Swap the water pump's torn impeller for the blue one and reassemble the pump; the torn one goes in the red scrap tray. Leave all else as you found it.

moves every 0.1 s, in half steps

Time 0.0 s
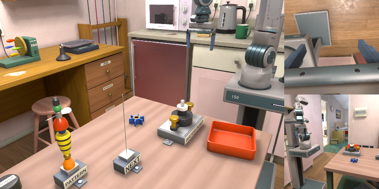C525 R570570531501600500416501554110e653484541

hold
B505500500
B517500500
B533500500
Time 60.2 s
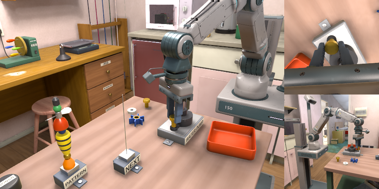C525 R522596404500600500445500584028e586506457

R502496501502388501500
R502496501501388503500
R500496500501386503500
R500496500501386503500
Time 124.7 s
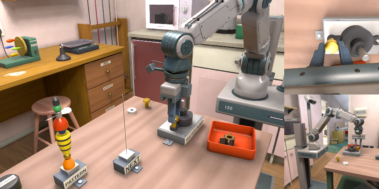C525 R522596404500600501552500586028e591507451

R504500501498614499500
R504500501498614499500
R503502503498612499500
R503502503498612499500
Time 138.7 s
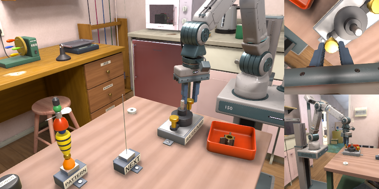C525 R538592427500600500404500471028e597492479

R500500500
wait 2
R500502500
R502506501
R502512501
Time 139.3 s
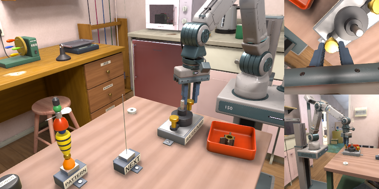C525 R538593427500600500404500471028e597492479

R500514500
R500512500
R500508500
hold
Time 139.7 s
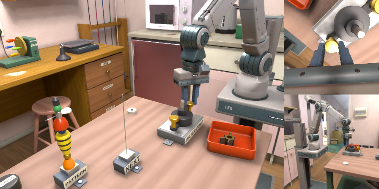C525 R538595427500600500404500471028e596492479

hold
R502506501498546499500
R502506501498592499500
R500506500498612499500
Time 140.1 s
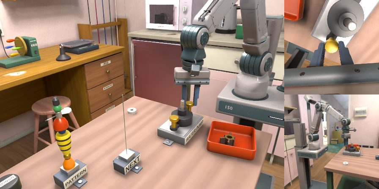C525 R538595427500600500401500513028e597492478

R500506500499614497500
R500506500499614497500
R500506500499614497500
R500506500496616499500
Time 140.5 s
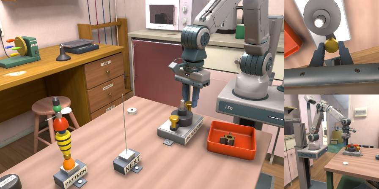C525 R539595427499600501442499581028e599492475

R498506499496616499500
R497506501497614497500
R497506501497614497500
R497506501496616499500
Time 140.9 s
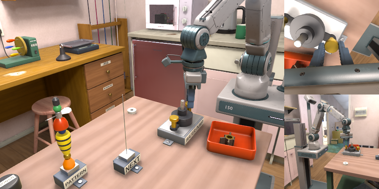C525 R539595427500600501521499598028e601493471

R499506502496616501500
R499506504496616501500
R499506504496616501500
R499506504497614501500
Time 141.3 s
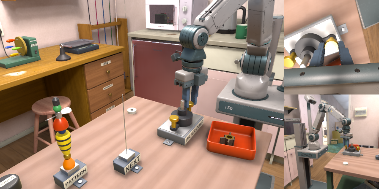C525 R538595426501600500581499558028e603493468

R500506506499614502500
R500508506500616500500
R500508506500616500500
R502508507500614500500
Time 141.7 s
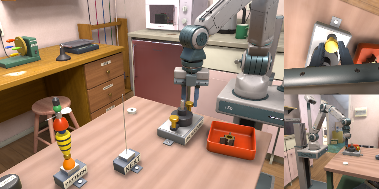C525 R538595426500600499595500469028e606494465

R502508507501608498510e520508473
R504508506501570498500
R504508506
hold
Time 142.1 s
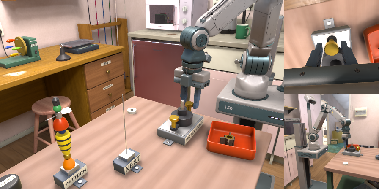C525 R538596427500600499575500434038e609495461

R499500502500494500500
R500500500502454501500
R500498500502412501500
R498498499500390500500
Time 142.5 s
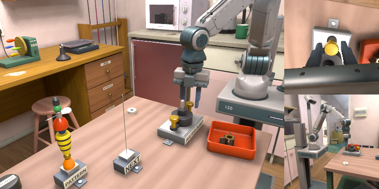C525 R538596427500600500596500471038e608494463

R498498499500386500500
R500500500502386501500
R500500500501388503500
R500498500499388502500
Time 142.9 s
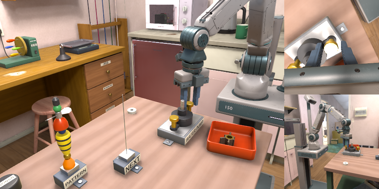C525 R538596427500600500591500542038e605493467

R500498500500386500500
R500500500502386501500
R498500499502388501500
R500498500502388501500
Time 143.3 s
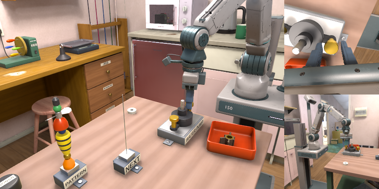C525 R538595427500600500519500598038e602493470

R500498500500386500500
R500500500500386500500
R500500500502388501500
R500500500502388501500
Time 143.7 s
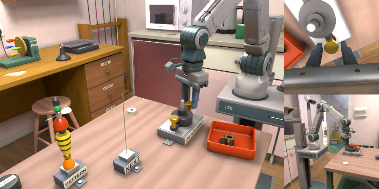C525 R538595427500600500440500580038e600492474

R500500500502386501500
R500500500502386501500
R500500500502386501500
R500500500500386500500
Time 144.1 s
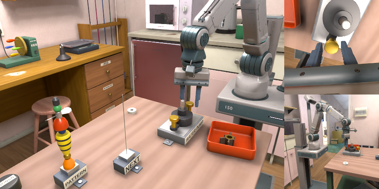C525 R538595427500600500400500509038e597492476

R500498500500388500500
R500498500501388503500
R500500500501386503500
R500500500502386501500
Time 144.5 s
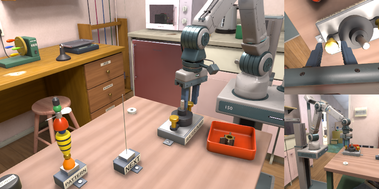C525 R538595427500600500426500432038e595492479

R498500499502388501500
R498500499502386501500
R500500500502386501500
R500500500502388501500
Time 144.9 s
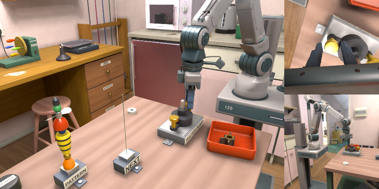C525 R538595427500600500501500400038e593493482

R500500500502394501500
R500500500500432500500
hold
hold
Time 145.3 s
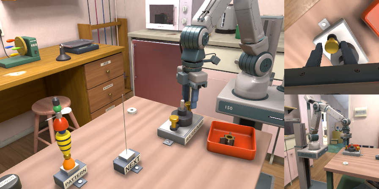C525 R538595427500600500540500408038e591493484

R500500500500500500462
hold
hold
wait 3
R500500500500546500500
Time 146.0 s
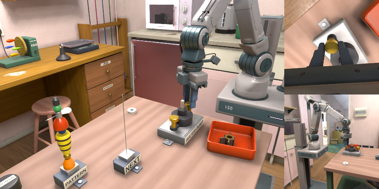C525 R538595427500600500540500408028e591493484

R500500500498594499500
R500500500498612499500
R500500500498612499500
R500500500496614499500
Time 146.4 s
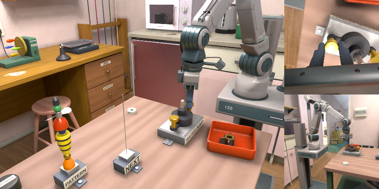C525 R538595427500600501468501405028e593493481

R500500500496614499500
R501500498496614501500
R501500498497614501500
R501500498497614501500
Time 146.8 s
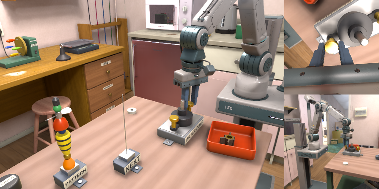C525 R538595427501600501408501461028e595492478

R501500498497612501500
R501500498497612501500
R500500500497614501500
R498500499497614501500
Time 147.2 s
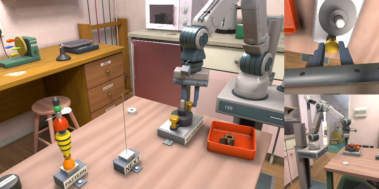C525 R538595427501600500409501542028e598492475

R498500499497612501500
R498500499497614501500
R498500499498614499500
R500500500498614499500
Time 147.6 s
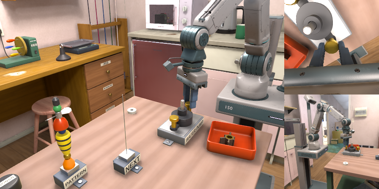C525 R538595427500600500470500596028e600492472

R500500500498612499500
R500500500498614499500
R500500500498614499500
R500500500496614499500
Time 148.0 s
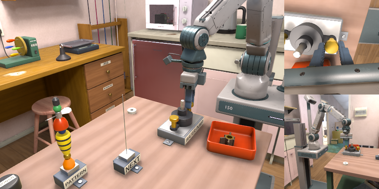C525 R538595427500600501542499591028e603493469

R500500500496612501500
R500500500497612501500
R500500500497614501500
R500502500497614501500
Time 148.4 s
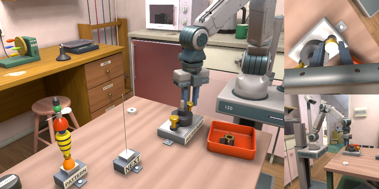C525 R538595427501600500595499530028e605494466

R500502500498614499500
R500502500500612500500
R502502501500606500510
R502502501500568500500
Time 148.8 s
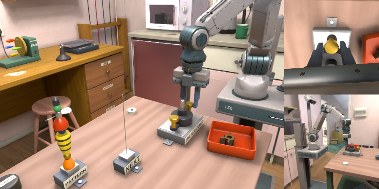C525 R538595427500600500582500442038e608495462

R500500500500518500500
R500500500500456500500
R500500500500410500500
R499498502500390500500
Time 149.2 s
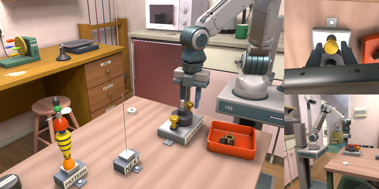C525 R538596427500600500592500461038e607494463

R497498501501388503500
R500500500501386503500
R501500498502386501500
R500498500500388500500
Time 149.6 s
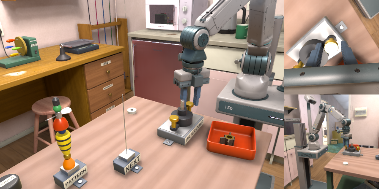C525 R538595427500600500594500533038e605493467

R499500502500388500500
R499500502502386501500
R500500500502386501500
R501500498500386500500
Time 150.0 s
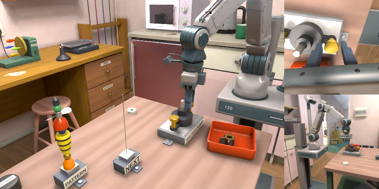C525 R538595427500600500529500596038e602493470

R500500500500386500500
R500498500501388503500
R500498500501388503500
R500500500502386501500
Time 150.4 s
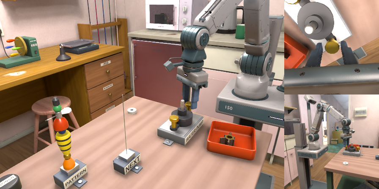C525 R538595427499600500449500586038e600492474

R500500500502386501500
R500500500502386501500
R500500500502388501500
R499500502502388501500
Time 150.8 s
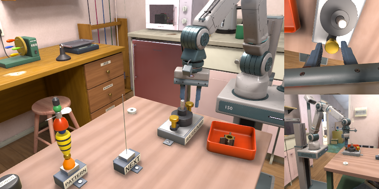C525 R538595427500600500402500520038e597492476

R500500500502386501500
R500500500502386501500
R500500500502388501500
R500500500502388501500
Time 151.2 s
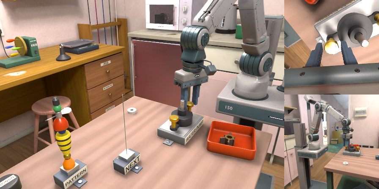C525 R538595427500600500420500441038e595492479

R500500500502386501500
R500500500502386501500
R498500499500386500500
R500500500500386500500
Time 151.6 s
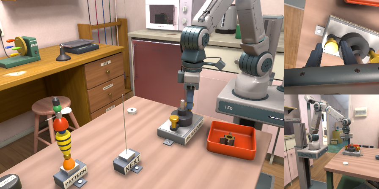C525 R538595427500600500490500400038e592493482

R500500500502394501500
R500500500502434501500
R500500500500476500500
hold
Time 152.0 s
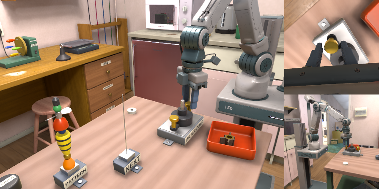C525 R538595427500600500540500408038e591493484

R500500500500500500462
hold
hold
hold
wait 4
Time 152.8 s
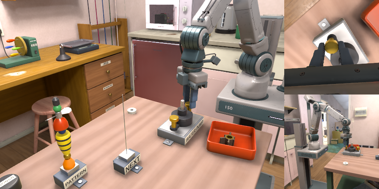C525 R538595427500600500540500408028e591493484

hold
hold
R500502500498546499500
R500502500498594499500
R501502498498612499500
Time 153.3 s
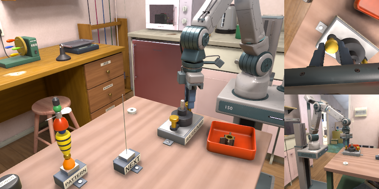C525 R538595427500600501498501400028e592493482

R501502498496614499500
R501502498496614501500
R501502498496614501500
R501502498496614501500
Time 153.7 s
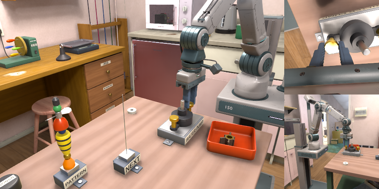C525 R538595427501600501425501434028e594493479

R501502498496614501500
R499502497496614501500
R499502497497614501500
R499502497497614501500
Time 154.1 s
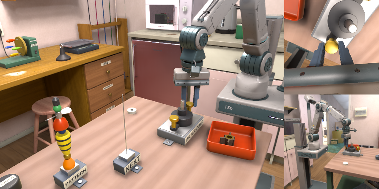C525 R538595427501600500401501511028e596493476

R499502497497614501500
R499502497497616501500
R499502497497614501500
R499502497497614501500
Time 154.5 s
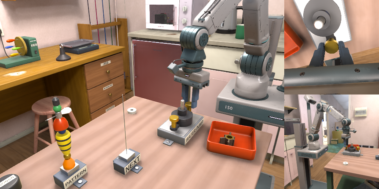C525 R538595427500600500442500581028e599492474

R499502497498614499500
R499502497498614499500
R499502497498614499500
R499502497498614499500
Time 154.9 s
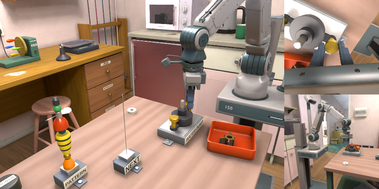C525 R538595427500600501521499598028e601493471

R499502497498614499500
R501502498496616499500
R501502498496614501500
R501502498497614501500
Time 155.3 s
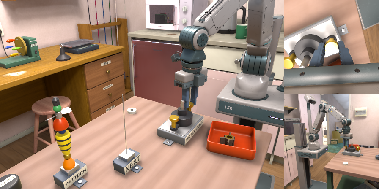C525 R538595427501600501581499558028e604493467

R501504498497614501500
R501504498497614501500
R501504498497614501500
R501504498498614499500
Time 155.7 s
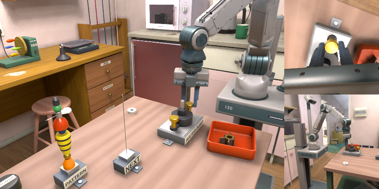C525 R538595427500600500598500479028e607494463

R501504498500606500510
R501504498500568500500
hold
hold
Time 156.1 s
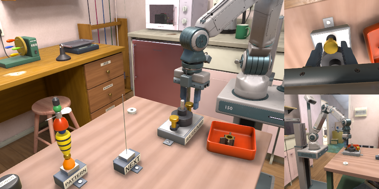C525 R538596426500600500575500434038e609495460

R499500502500492500500
R500500500500454500500
R500500500500412500500
R499498502499390502500
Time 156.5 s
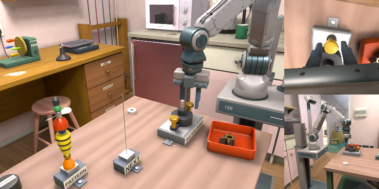C525 R538596426500600500596500471038e607495462

R500498500499386502500
R500498500502386501500
R500500500502388501500
R500500500500388500500
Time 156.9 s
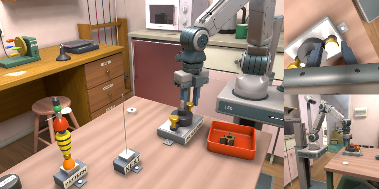C525 R538596426500600500586500551038e604493467

R499498502500386500500
R500500500502386501500
R500500500501388503500
R500500500500388500500
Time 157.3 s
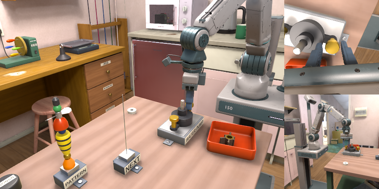C525 R538596426499600500519500598038e602493470

R499500502500386500500
R500500500502386501500
R501500498502386501500
R500498500502386501500
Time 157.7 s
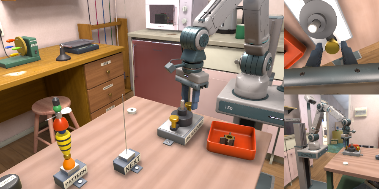C525 R538596426500600500440500580038e599493473

R499500502502388501500
R500500500502388501500
R501500498500386500500
R500500500500386500500
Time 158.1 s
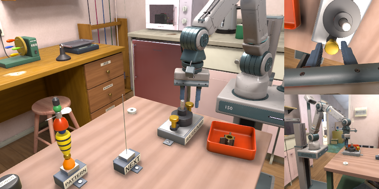C525 R538596426500600500402500519038e597493476

R499500502501388503500
R500500500501388503500
R500500500502386501500
R500500500502386501500
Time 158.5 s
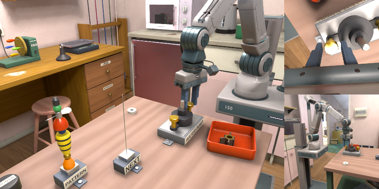C525 R538596426500600500420500440038e595492479

R500500500502386501500
R500500500502386501500
R500500500502388501500
R500500500502388501500
